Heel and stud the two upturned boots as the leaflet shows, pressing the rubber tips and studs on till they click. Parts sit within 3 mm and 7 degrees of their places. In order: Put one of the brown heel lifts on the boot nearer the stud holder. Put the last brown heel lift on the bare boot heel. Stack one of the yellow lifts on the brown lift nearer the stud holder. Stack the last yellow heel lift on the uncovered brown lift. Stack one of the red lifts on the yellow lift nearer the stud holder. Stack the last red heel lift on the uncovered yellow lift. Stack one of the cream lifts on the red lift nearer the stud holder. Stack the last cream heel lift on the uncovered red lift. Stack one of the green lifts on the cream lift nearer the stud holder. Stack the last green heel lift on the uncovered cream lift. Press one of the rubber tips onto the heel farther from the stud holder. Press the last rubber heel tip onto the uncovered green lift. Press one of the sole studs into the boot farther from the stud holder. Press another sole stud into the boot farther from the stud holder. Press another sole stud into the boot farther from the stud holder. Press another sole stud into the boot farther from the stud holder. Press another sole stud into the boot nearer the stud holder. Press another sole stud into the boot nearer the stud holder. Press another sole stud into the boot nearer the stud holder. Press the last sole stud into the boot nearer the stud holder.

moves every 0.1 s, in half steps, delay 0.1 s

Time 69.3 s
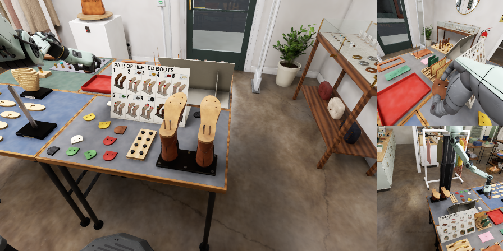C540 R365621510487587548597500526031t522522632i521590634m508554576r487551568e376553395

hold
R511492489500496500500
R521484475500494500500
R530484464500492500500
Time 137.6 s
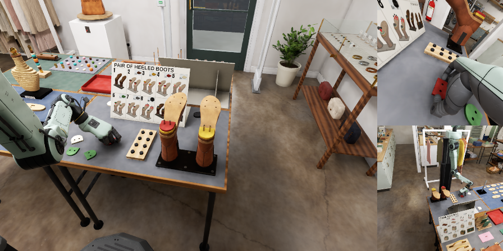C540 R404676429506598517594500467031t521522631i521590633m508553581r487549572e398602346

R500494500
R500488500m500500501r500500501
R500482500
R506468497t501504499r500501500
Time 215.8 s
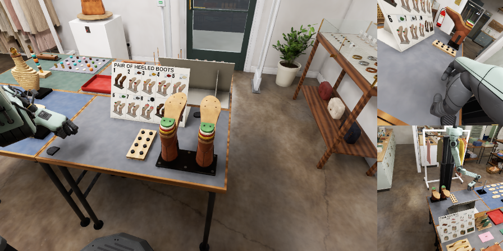C540 R356662423504598517598499481028t522523629i522589630m508552589r487549579e380587354

R434512440500518502500
R458516455498512502500
R478518475
R494516489498502502500
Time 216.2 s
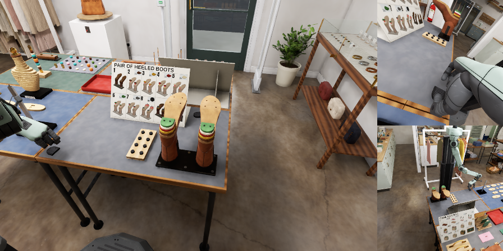C540 R343665413506598518596500471028t522523629i522589630m508552589r487549579e372585354

R497510496498502502500
hold
R500500500
hold
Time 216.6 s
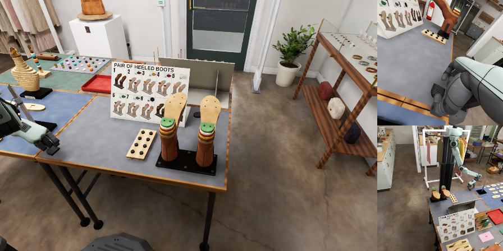C540 R343667412505598517595500470028t522523629i522589630m508552589r487549579e371584354

hold
R502518498
R502536498
R500538500
R498532500
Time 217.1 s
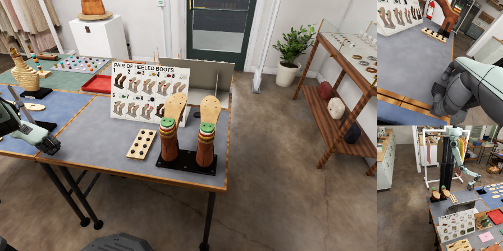C540 R343671411505598517595500470028t522523629i522589630m508552589r487549579e370584355

R500520500
R500508500
hold
hold
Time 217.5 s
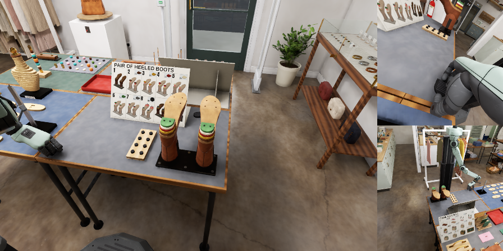C540 R343676411505598517595500470028t522523629i522589630m508552589r487549579e368582357

Rt500501500i500499500
Rt501504500i501495500
Rt501505500
Rt500505500i500495500
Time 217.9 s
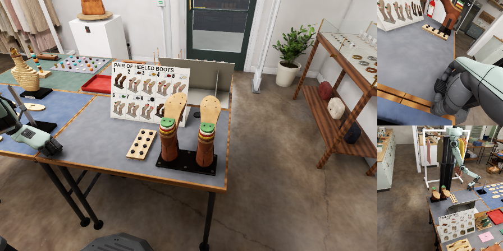C540 R343676411505598517595500470024t522525629i523586630m508552589r487549579e368582357

Ri500501500
Rt500501499i500498499
Rt500503498i501495498m500500497r500500497
Rt501505498i501492498m500500496
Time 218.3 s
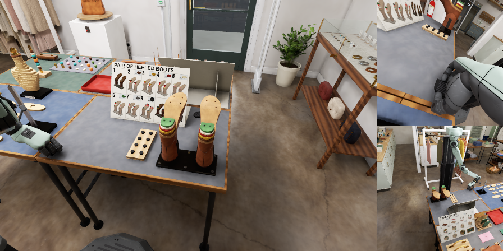C540 R343676411505598517595500470022t522527629i522585630m508552589r487549579e368582357

Rr500500496
Rt500507498i501492498m500500496r500500497
Rm500500496r500500497
Rm500500496r500500497
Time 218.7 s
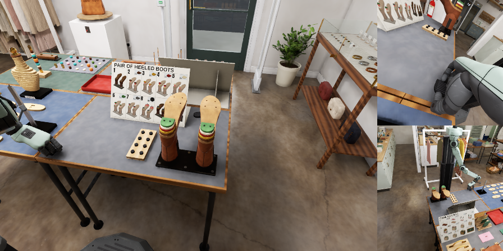C540 R343676411505598517595500470022t523527629i523584630m508552584r487549575e368582357

Rm500500496r500501497
hold
R500498500m500500496r500501497
R500496500
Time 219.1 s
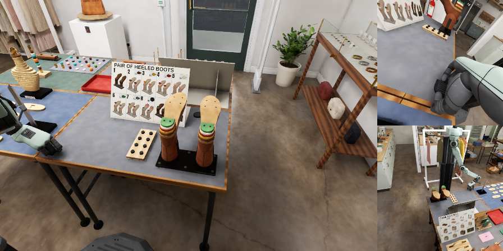C540 R343676411505598517595500470022t522527629i523584630m508552579r487550571e368582357

R500494500m500501498r500501497
R500492500
R500486500m500502499r500501498
R504478499500498500500
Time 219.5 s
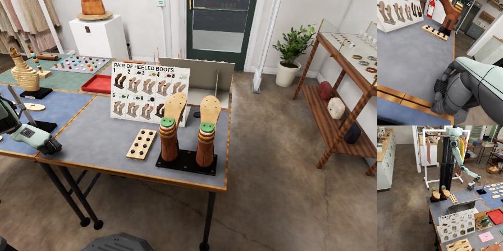C540 R343674411505598517595500470022t522527629i522584630m508553577r487551568e369583357

R517464504500494500500
R535456507500490500500
R562460512500482500500
R584466513500476498500
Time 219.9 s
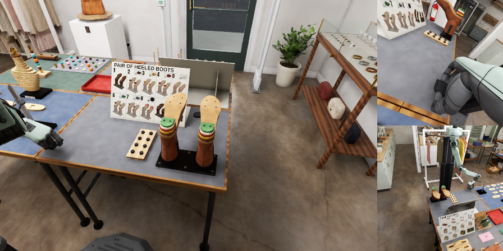C540 R348666413503598517597501476023t522527629i522584630m508554576r487551567e375586352

R597468513498472498500
R601468513496470499500
R600464509494472499500
R598456505492474499500
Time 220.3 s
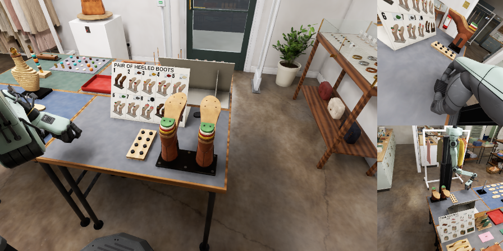C540 R369659415500599514600501497023t522527629i522584630m508554576r487551567e392593341

R595448502492474497500
R591442498492476497500
R586436497492478497500
R584434495491478495500
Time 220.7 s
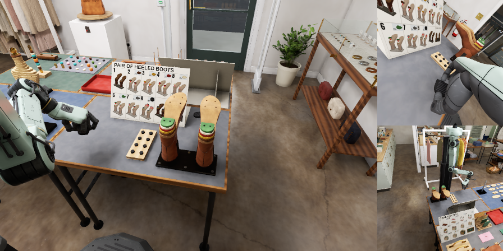C540 R389647415497600506599502516023t522527629i522584630m508554576r487551567e403595330

R584434493493480495500
R584434491495480495500
R586434491496478497500
R586436491497478496500
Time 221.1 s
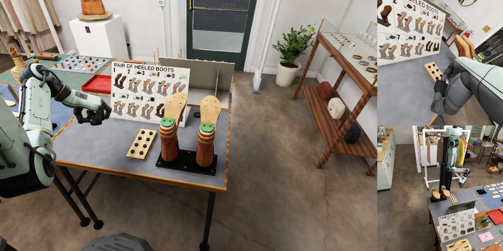C540 R407632413499600500595501532023t522527629i522584630m508554576r487551567e407595321

R585442489499478496500
R585444489502478498500
R583450489502478498500
R579456490502480498500
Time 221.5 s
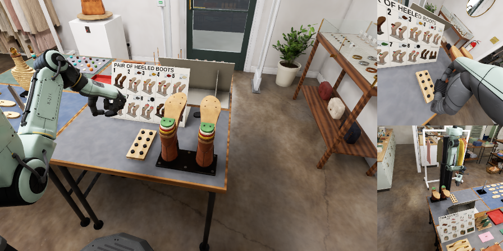C540 R426619411498600500588502547023t522527629i522584630m508554576r487551567e407594314

R575462490502480498500
R571468489504482497500
R567474487504484499500
R563476488504484501500
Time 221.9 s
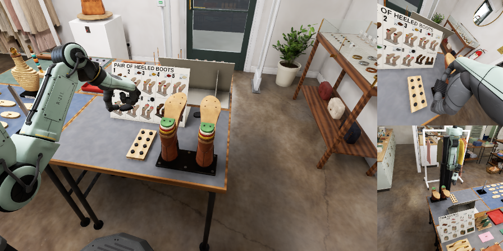C540 R442611408498600501580501560023t522527629i522584630m508554576r487551567e403594312

R563480488504484503500
R561486488506484503500
R559486488506484503500
R558486484504484503500
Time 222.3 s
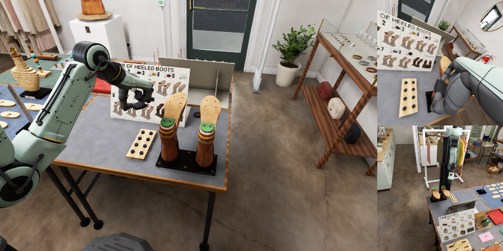C540 R455607406495600504571501570023t522527629i522584630m508554576r487551567e400594316

R562490484504484503500
R564494483507484505500
R566494483505482505500
R574496480505480505500
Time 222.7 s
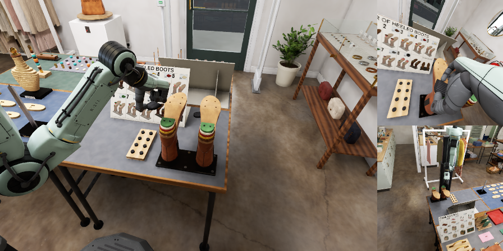C540 R469605402490599508562500579023t522527629i522584630m508554576r487551567e403595323

R584498479505478507500
R594502477503476508500
R600504475503474506500
R604508474503472506500
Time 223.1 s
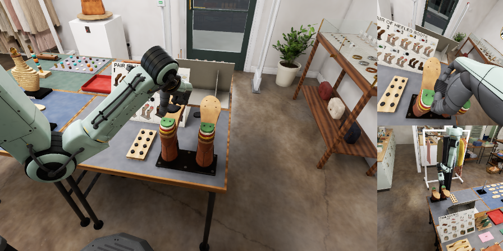C540 R487605398483598509546500589023t522527629i522584630m508554576r487551567e418594332

R604512474501472504500
R596520475500474502500
R586526479500478500500
R561530486500484498500
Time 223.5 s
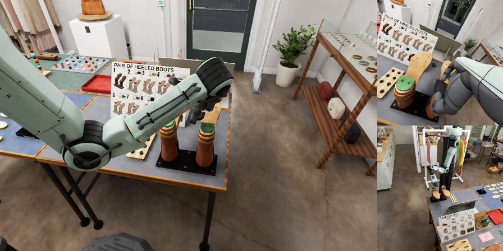C540 R509609392478597506526500596023t522527629i522584630m508554576r487551567e440588336

R533528492500492498500
R512518496500498498500
hold
R498500500
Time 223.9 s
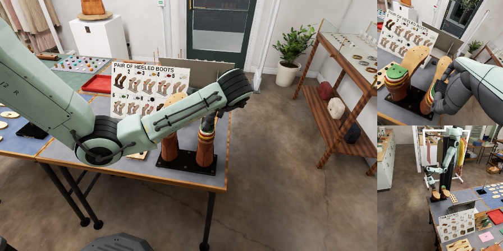C540 R516614390477597505521500598023t522527629i522584630m508554576r487551567e448585336

R500500500500500498500
hold
hold
R498500500
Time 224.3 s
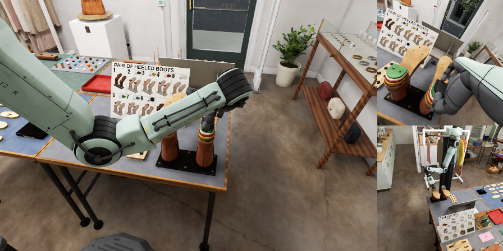C540 R516614390478598504521500598023t522527629i522584630m508554576r487551567e448585336

hold
hold
hold
R500502500
R498506500
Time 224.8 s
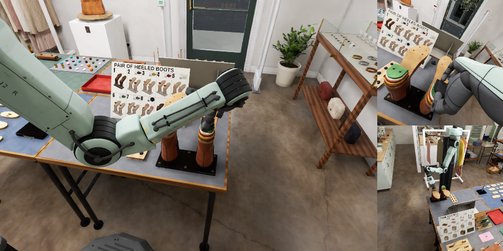C540 R516614390479598504521500598023t522527629i522584630m508554576r487551567e448585336

R498508498
R498508498500500498500
R498510500
R500510502
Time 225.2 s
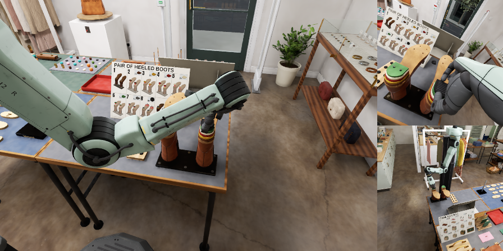C540 R516616390479598504521500598023t522527629i522584630m508554576r487551567e447585336

R503508504
R502506502
R500508500
R498510500
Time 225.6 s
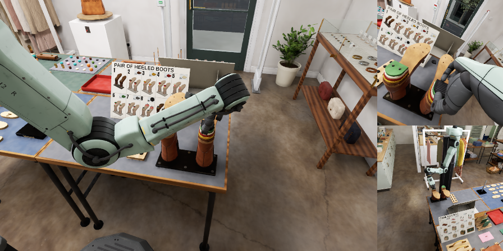C540 R516618391479598504521500598023t522527629i522584630m508554576r487551567e447586336

R500508500
R498510500
R498512500498500500500
hold
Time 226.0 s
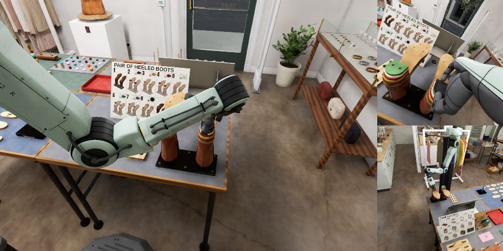C540 R516618390480598505521500598023t522527628i523584630m508554576r487551567e446586336

hold
Rt500505499i501494498
R500508500t500501500i500498500
R500504500t500499500i500501500
R498498500
R498486500t500498500
R498472502t500498500i500503500m500499502r500499502
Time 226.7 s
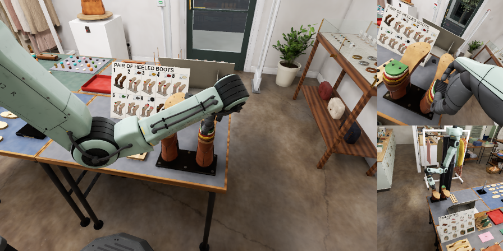C540 R516618390479598504521501598024t523527628i523585630m508554576r487551567e446586336

R489458508t499497500i499503500m500499506r500498506
R470452516500498500500i499503500m500500507r500498509
R444462532499494496500m500500507r500498508
R419476547499492492500m500500507r500499506
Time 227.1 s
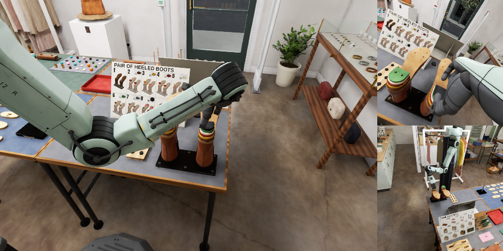C540 R513610392480598504520500598028t522524628i522588630m508553581r487549573e446586337

R404482551498490484500m500499506
R400480550497488478500r500500502
R401478545497488480500
R403478545500488484500
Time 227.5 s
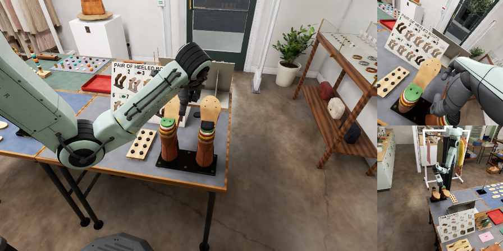C540 R494605403492600501513500599028t522523628i522589630m508553589r487548579e432590338

R407480547501488492500
R407480547500488498500
R407480547500488502500
R407482547500488502500
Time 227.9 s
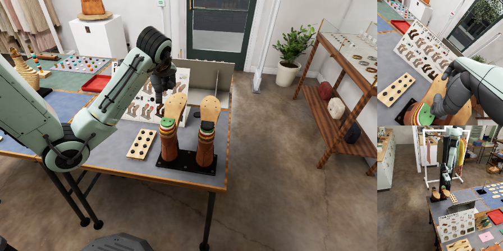C540 R473600412501600500504500600028t522523628i522589630m508553589r487548579e422593338

R407480547500488502500
R407480547502488502500
R409480544502488502500
R415482542500488502500
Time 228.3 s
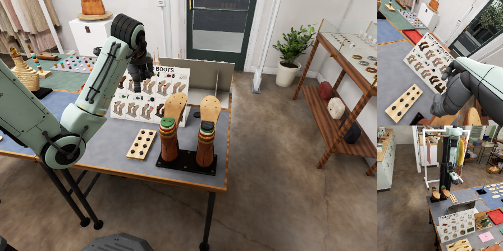C540 R452596423501600500496500600028t522523628i522589630m508553589r487548579e418593341

R432482535500492502500
R453484524501494504500
R478490513
hold
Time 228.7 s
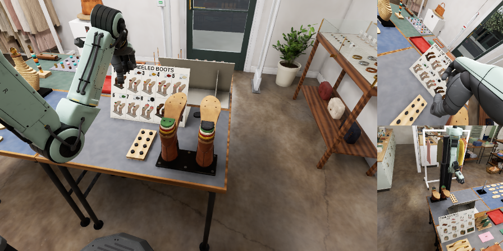C540 R437592430500600499489501599028t522523628i522589630m508553589r487548579e416592345

hold
hold
R500500500
B500500498
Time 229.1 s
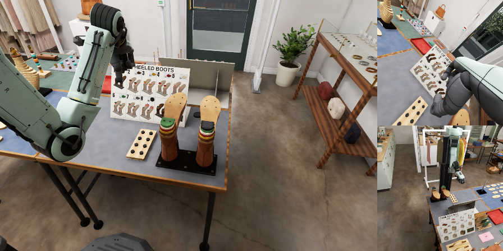C540 R436592431499600500488500599028t522523628i522589630m508553589r487548579e416592345

B500500494
B500500488
B500500483
B500500479
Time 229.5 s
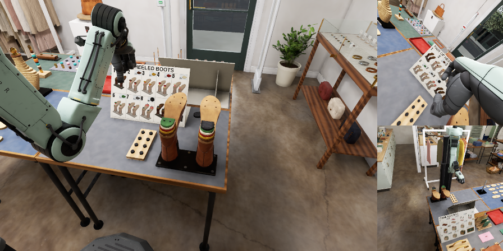C540 R438592430499600500490500600028t522523628i522589630m508553589r487548579e417592345

B500500476
B500500471
B500500467
R502500500 B500500463
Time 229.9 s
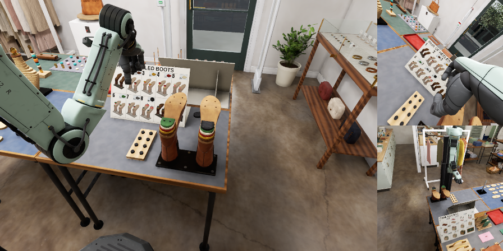C540 R447592427499600500498500600028t522523628i522589630m508553589r487548579e420592344

B500500459
B500500456
B500500452
B500500449
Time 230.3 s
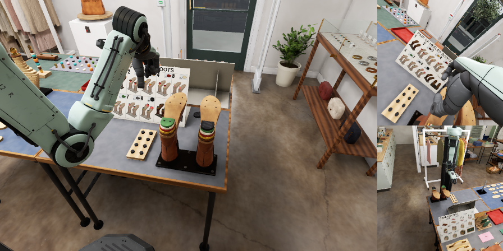C540 R462592420499600500510500600028t522523628i522589630m508553589r487548579e424592341

R500498498 B500500446
B500500443
B500500440
B500500438
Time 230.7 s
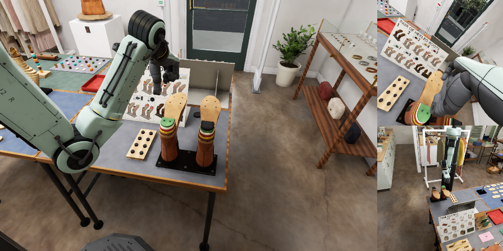C540 R480591408499600500526500596028t522523628i522589630m508553589r487548579e430592337

B500500436
B500500434
B500500432
B500500431
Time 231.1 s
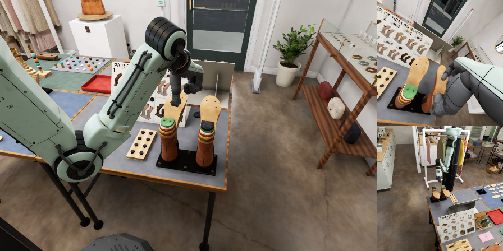C540 R498591390499600500545500589028t522523628i522589630m508553589r487548579e435592330

B500500431
R500500500500500498500 B500500430
B500500430
B500500430
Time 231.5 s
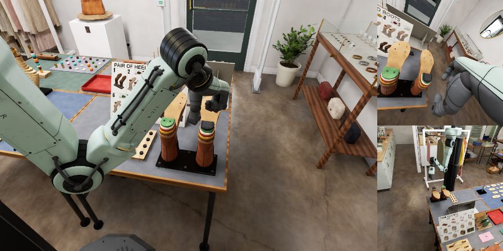C540 R514591367500600500563500578028t522523628i522589630m508553589r487548579e439592322

B500500430
B500500430
B500500431
B500500433
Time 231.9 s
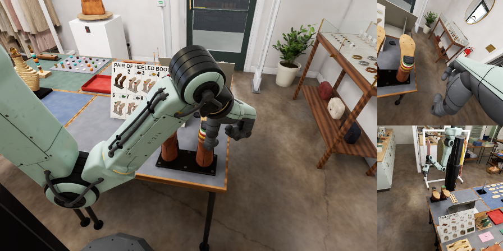C540 R525591341500600500578500563028t522523628i522589630m508553589r487548579e441592313

R500500500 B500500434
B500500436
B500500438
B500500440
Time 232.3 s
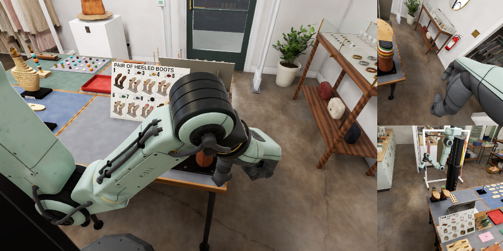C540 R529591315500600500589500545028t522523628i522589630m508553589r487548579e442592305

B500500443
B500500446
B500500449
B500500451
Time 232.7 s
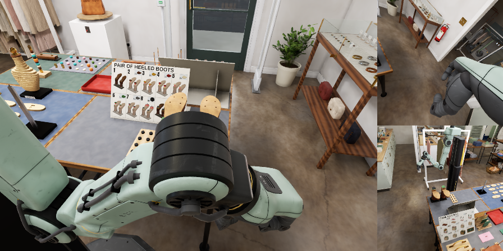C540 R529591292500600500596500529028t522523628i522589630m508553589r487548579e441592297

B500500455
B500500459
B500500463
B500500467
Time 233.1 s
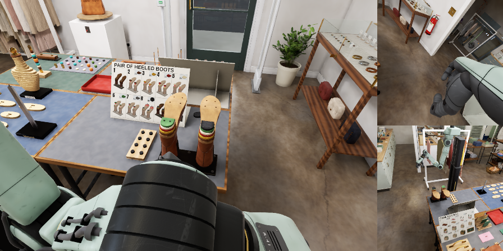C540 R526591274500600500599500515028t522523628i522589630m508553589r487548579e439592292

R500500502 B500500471
B500500475
B500500479
B500500484
